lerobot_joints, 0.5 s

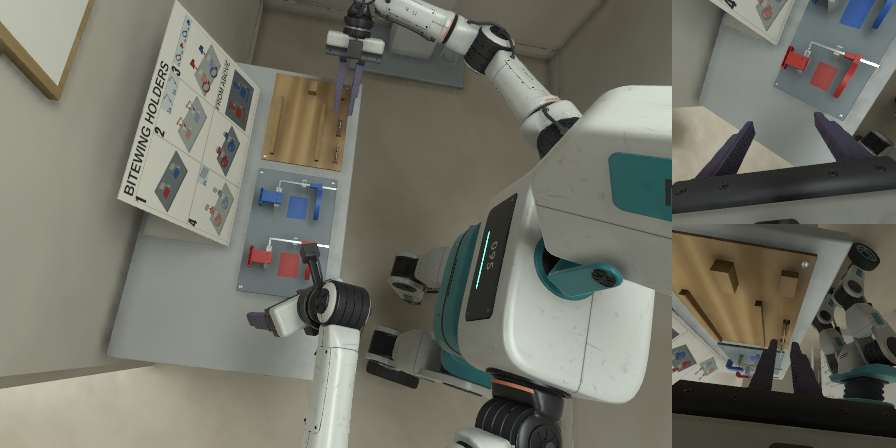R joints 51 56 -40 65 -71 103 84, 467 -337 60, -14 69 -71, -98 -20 0, 22. L joints 104 45 -97 125 -102 86 35, 445 167 134, 37 5 -93, -66 -69 -30, 98. Torso joints 362. Base. Camera 406 229 960, -2 -30 -95, -94 -32 11
{"right_j1.pos": 51.1, "right_j2.pos": 55.7, "right_j3.pos": -40.0, "right_j4.pos": 64.5, "right_j5.pos": -70.9, "right_j6.pos": 102.5, "right_j7.pos": 84.1, "right_grip.pos": 17, "left_j1.pos": 104.3, "left_j2.pos": 44.8, "left_j3.pos": -96.7, "left_j4.pos": 125.5, "left_j5.pos": -101.6, "left_j6.pos": 86.1, "left_j7.pos": 35.3, "left_grip.pos": 77, "t1.pos": 362.3, "forward.pos": 0.0, "left.pos": 0.0, "turn_left.pos": 0.0}

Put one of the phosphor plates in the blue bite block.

{"right_j1.pos": 51.1, "right_j2.pos": 55.6, "right_j3.pos": -40.1, "right_j4.pos": 64.5, "right_j5.pos": -71.0, "right_j6.pos": 102.5, "right_j7.pos": 84.1, "right_grip.pos": 17, "left_j1.pos": 102.7, "left_j2.pos": 62.1, "left_j3.pos": -94.9, "left_j4.pos": 125.0, "left_j5.pos": -100.5, "left_j6.pos": 84.4, "left_j7.pos": 59.5, "left_grip.pos": 77, "t1.pos": 362.2, "forward.pos": -0.2, "left.pos": 0.0, "turn_left.pos": 0.0}
